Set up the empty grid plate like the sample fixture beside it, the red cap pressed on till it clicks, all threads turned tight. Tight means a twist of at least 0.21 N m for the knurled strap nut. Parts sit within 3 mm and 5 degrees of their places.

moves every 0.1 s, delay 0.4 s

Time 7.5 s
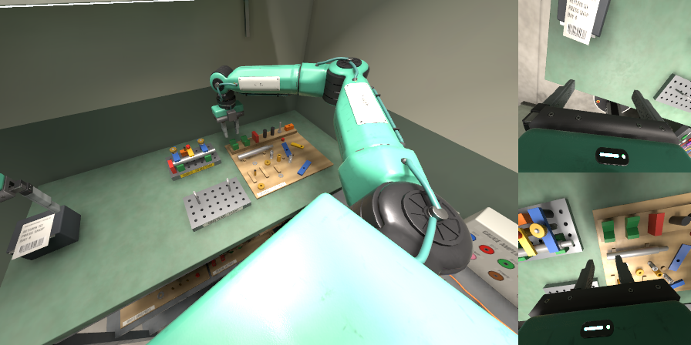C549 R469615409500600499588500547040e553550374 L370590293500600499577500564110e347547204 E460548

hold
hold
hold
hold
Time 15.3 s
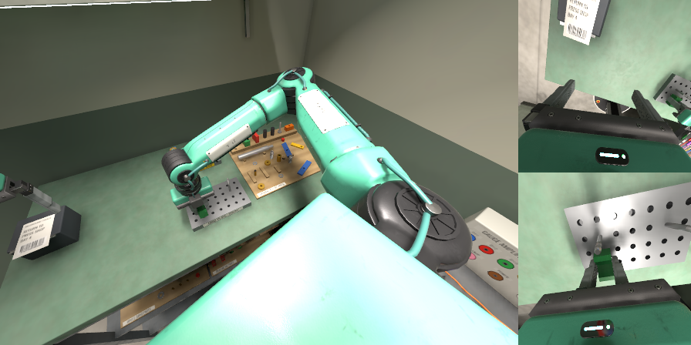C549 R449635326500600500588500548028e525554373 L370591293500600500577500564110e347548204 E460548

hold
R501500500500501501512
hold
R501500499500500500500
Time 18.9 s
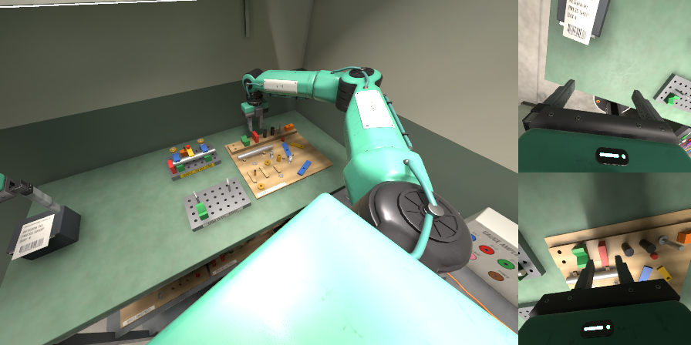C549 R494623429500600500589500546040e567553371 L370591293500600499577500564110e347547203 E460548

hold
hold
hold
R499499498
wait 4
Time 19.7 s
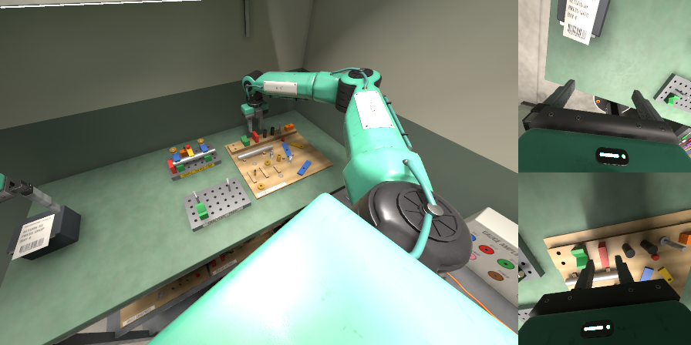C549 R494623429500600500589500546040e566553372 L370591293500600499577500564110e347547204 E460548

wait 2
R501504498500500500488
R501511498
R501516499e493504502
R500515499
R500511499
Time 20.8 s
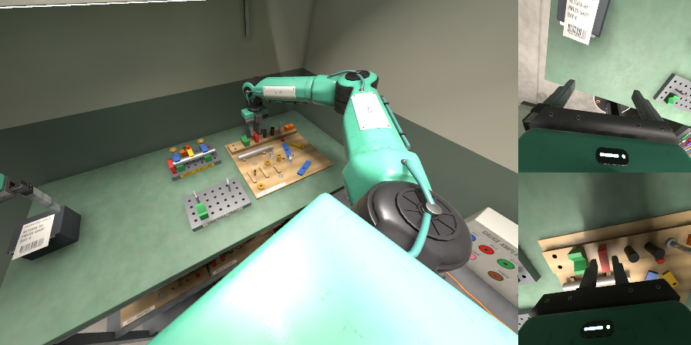C549 R493630428500600500589500546028e565555372 L370591293500600499577500564110e347548203 E460548

hold
hold
R500499499500500500472
hold
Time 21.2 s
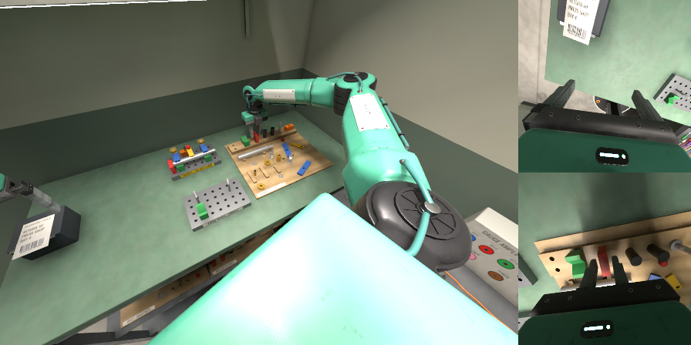C549 R493632429500600500589500546028e565556372 L370591293500600499577500564110e347548204 E460548

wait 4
R500494498
R500485498
R500473498
R499463497
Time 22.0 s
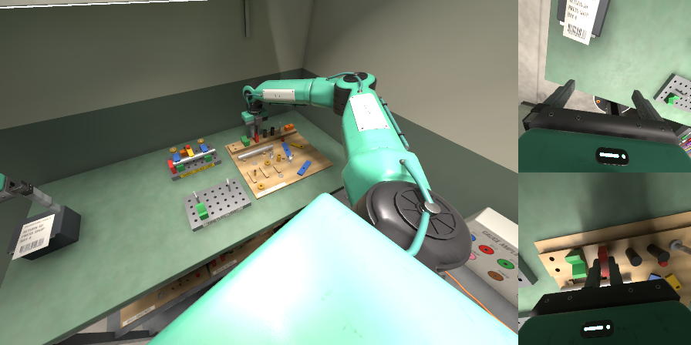C549 R493632429500600500589500546015e565556372 L370591293500600499577500564110e347548204 E460548

R497454492
R494449485
R489451476e501481498
R484459465e500482498
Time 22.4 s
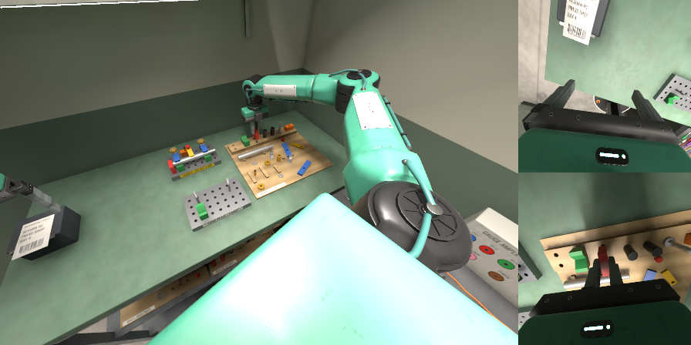C549 R493623428500600500589500546015e567552371 L370591293500600499577500564110e347547203 E460548

R479471456
R477484451
R476493449
R475497448499500501500
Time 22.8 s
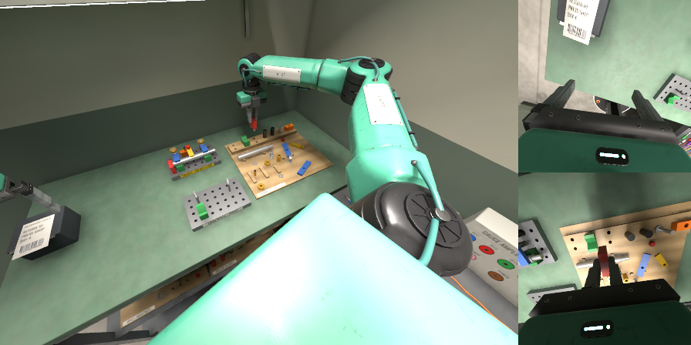C549 R489604419500600500589500546015e569545370 L370591293500600499577500564110e347548203 E460548

R475497447e488494502
R475497446
R475497446
R475498447
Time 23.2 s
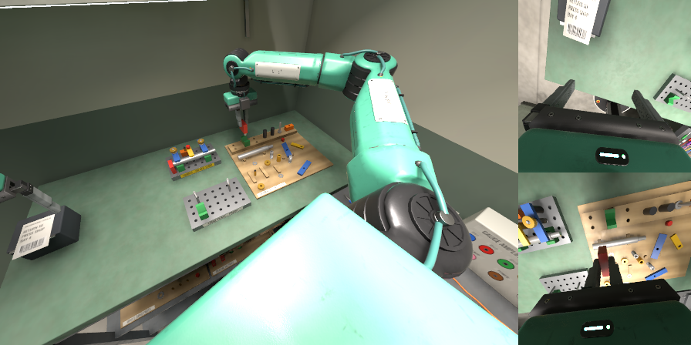C549 R479600399500600500589500546015e568543370 L370591293500600499577500564110e347547204 E460548

R475498448e474492503
R475498448
R476498447500499500500
R476498447
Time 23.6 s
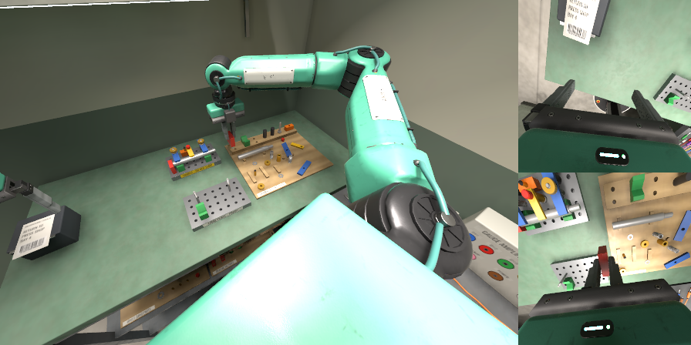C549 R469599377500600500589500546015e562541371 L370591293500600499577500564110e347548204 E460548

R476498448
R476498448e461492499
R476502448500500501500e459492497
R477509450e457497496
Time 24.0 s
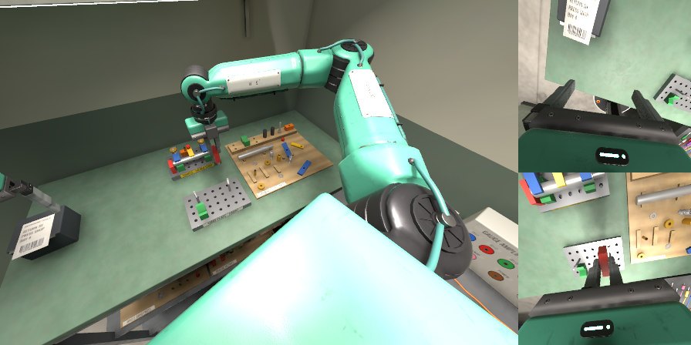C549 R458599356500600500588500547015e550537372 L370591293500600499577500564110e347547204 E460548

R480521456e458506496
R483534464e461516497
R489543475e469522498
R494545485e478523499
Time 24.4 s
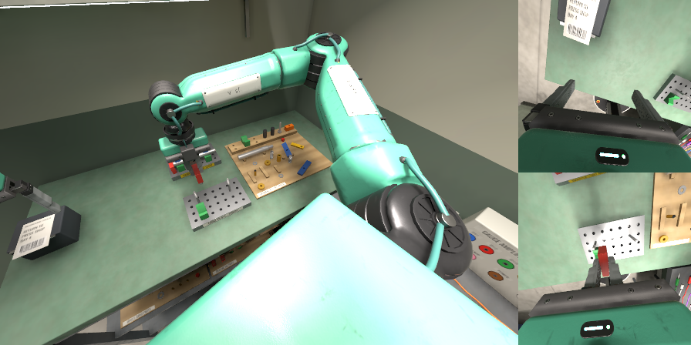C549 R448601335500600501589500547015e533534372 L370591293500600499577500564110e347547204 E460548

R499538493e489521501
R501526497e494517501
R501513499e498509501
R501505500e500503501
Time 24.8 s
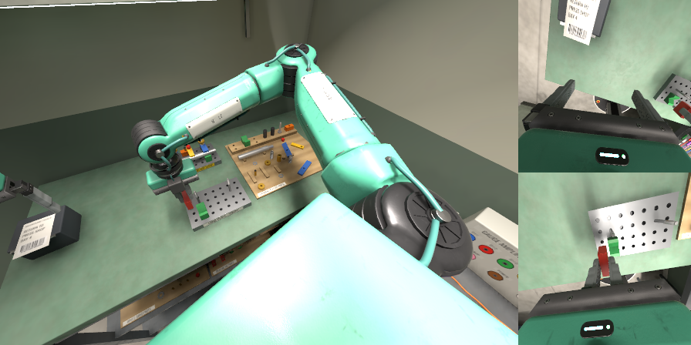C549 R442618323500600500589500546015e520542371 L370591293500600500577500564110e347548204 E460548

hold
hold
hold
hold
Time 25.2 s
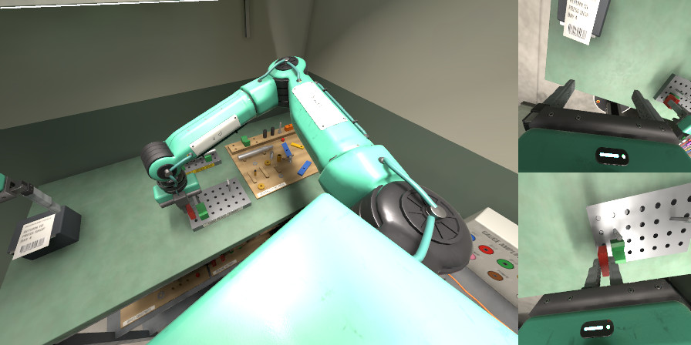C549 R442626322500600500589500546015e518546371 L370591293500600500577500564110e347548204 E460548

hold
R502498500
hold
R502499500
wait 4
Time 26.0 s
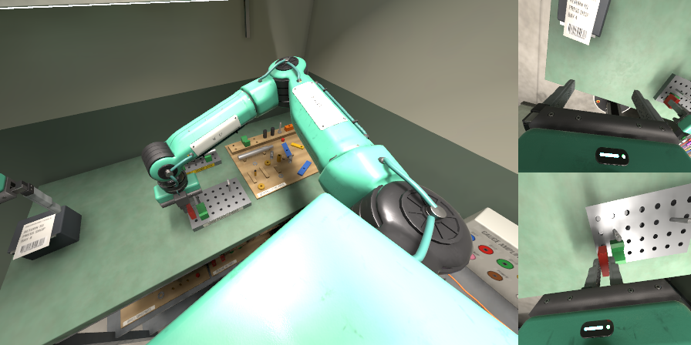C549 R442626323500600500589500546015e518546371 L370591293500600500577500564110e347548204 E460548

hold
R501502499500499500500
R501506499
R501508499
R501506499
R501506499
R501507499
R501508499
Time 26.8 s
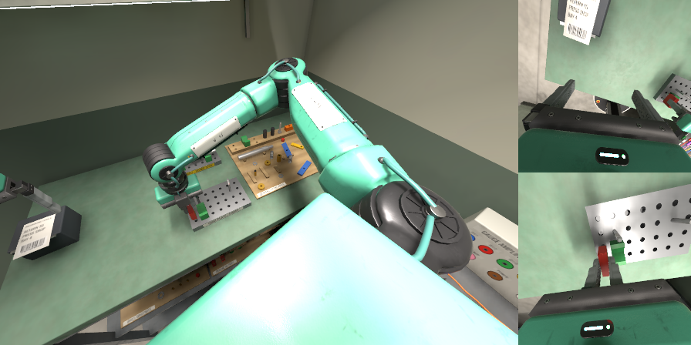C549 R442628323500600500588500547015e518548371 L370591293500600500577500564110e347548204 E460548

R501506500
R501503500
hold
hold
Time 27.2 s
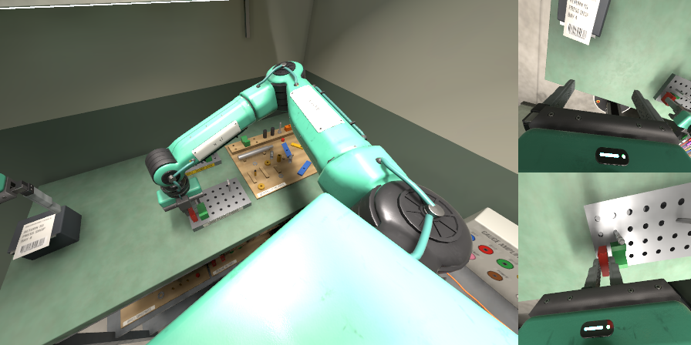C549 R442631322500600500588500547015e517550371 L370591293500600500577500564110e347548204 E460548

R501500499500500500510
R501500499500500500506
hold
hold
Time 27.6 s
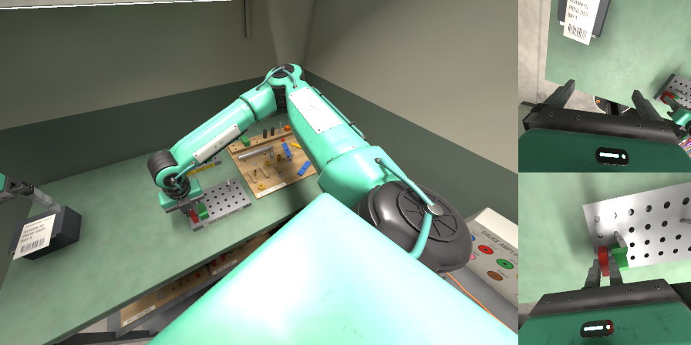C549 R442633323500600500588500547015e517551371 L370591293500600500577500564110e347548204 E460548

R502494500
R502483500
R503471506
R507461515
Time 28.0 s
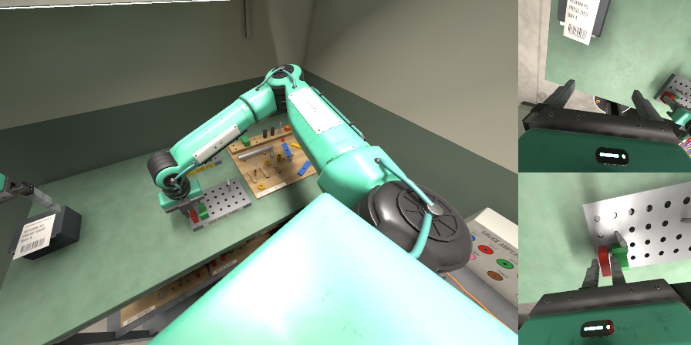C549 R442633322500600500588500547021e517551371 L370591293500600500577500564110e347548204 E460548

R512460527e530479504
R517469540e538485505
R521481549e542494505
R522490553e541499504
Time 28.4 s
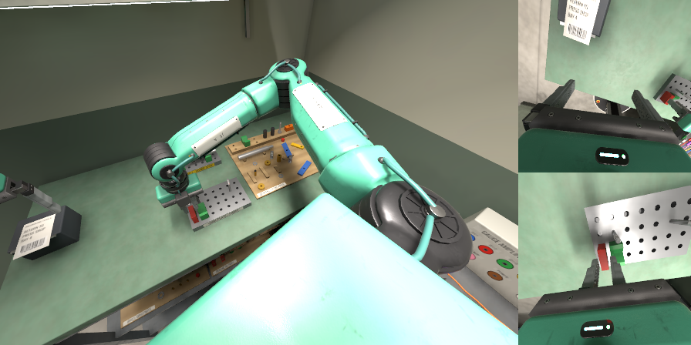C549 R443623325500600500588500547021e521545372 L370591293500600500577500564110e347548204 E460548

R522495554
R522497554
R522498554
R522498553
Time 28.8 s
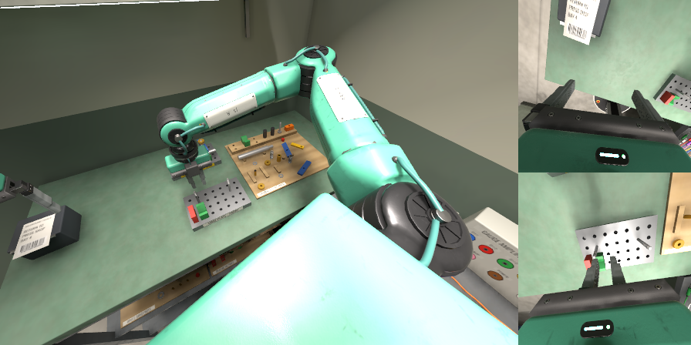C549 R451613344500600500588501547021e538541373 L370591293500600500577500564110e347548204 E460548

R522498554501501500500
R522498554e519501498
R522497553
R522497553
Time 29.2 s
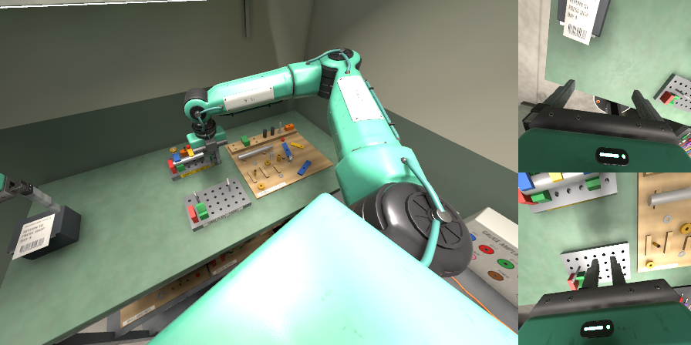C549 R460612367500600499588501547021e552543373 L370591293500600500577500564110e347547204 E460548

R522498553
R522498553
R521502552500501499500
R520509551
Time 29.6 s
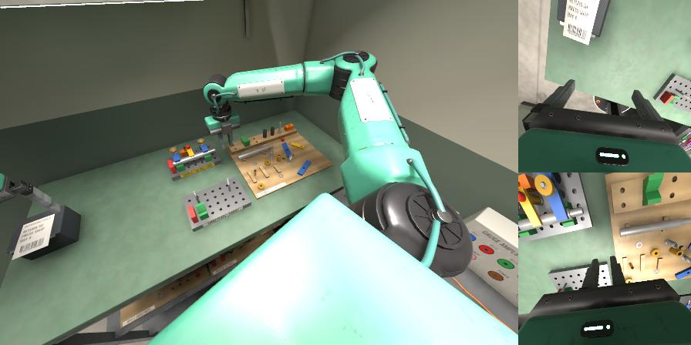C549 R469611390499600500588501547021e560544372 L370591293500600500577500564110e347547204 E460548

R517520544e492509502
R513530533e489511503
R508532519
R504525508
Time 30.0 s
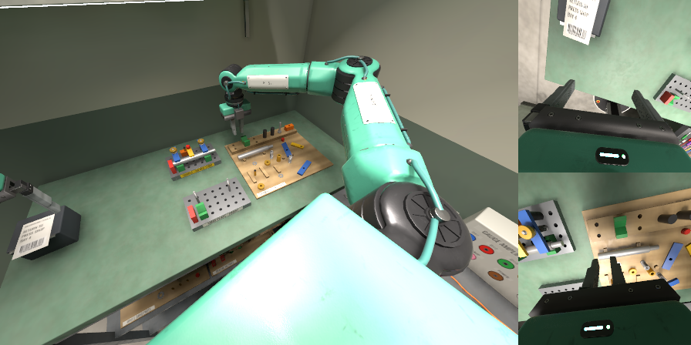C549 R478613412500600499589500546021e561547372 L370591293500600500577500564110e347547204 E460548

R501514501
hold
R500500498
hold
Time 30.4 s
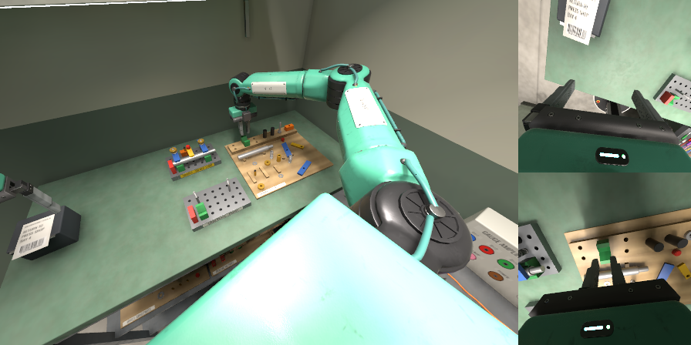C549 R482625422500600499589500546021e559552373 L370591293500600499577500564110e347548203 E460548

hold
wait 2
R499499498
hold
hold
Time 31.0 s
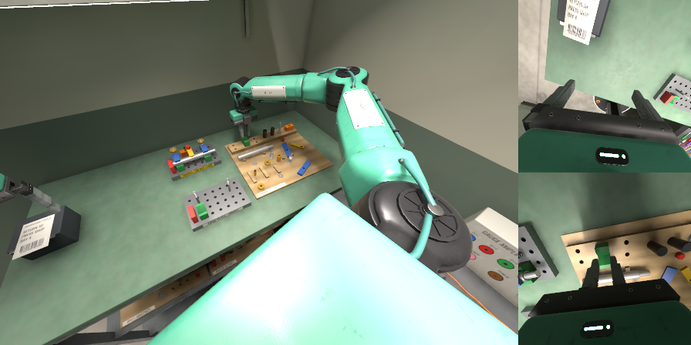C549 R482627422500600500589500546021e559553373 L370591293500600499577500564110e347548203 E460548

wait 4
R501506499500500500519
R501513499
R500519498
R500519499
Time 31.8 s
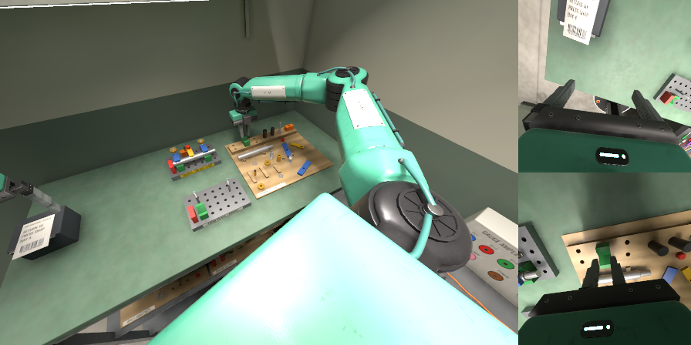C549 R481627422500600500589500546021e559553373 L370591293500600499577500564110e347548204 E460548

R500515499
R501509499
R500504499
hold
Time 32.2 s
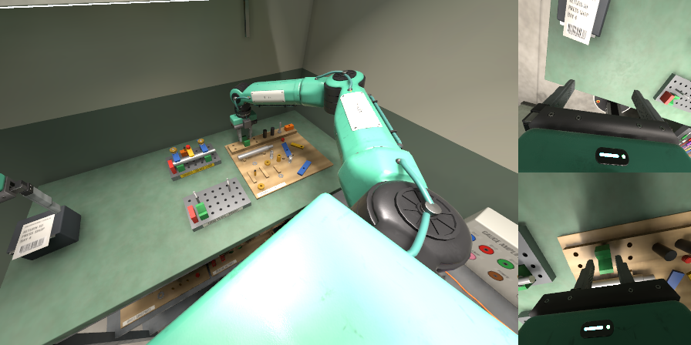C549 R481634422500600500589500546040e558556373 L370591293500600499577500564110e347548203 E460548

R500499499
hold
hold
R501498498500500500460
